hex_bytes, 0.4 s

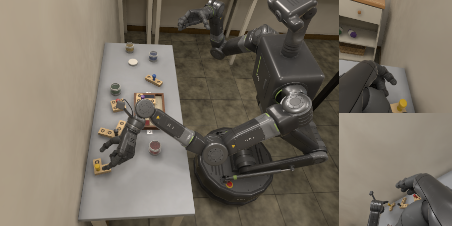R 164 552 937, -7 5 -100, -100 -3 6, 96, tips 15 -12 123, 21 106 124, 4 106 125, -13 107 122, -28 104 102. L -152 764 394, -76 62 -22, -28 0 96, 37, tips 15 -11 124, 15 -82 126, 6 -44 74, -10 -40 66, -21 -39 60. Camera 851, 8 78 62, 100 -10 0

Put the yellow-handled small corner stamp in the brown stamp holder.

8008008008008008000008008008008008008008008008008008008008008008007FD7F082780E7FE7F5A457FE7E6801800800800800800800800800800800800800
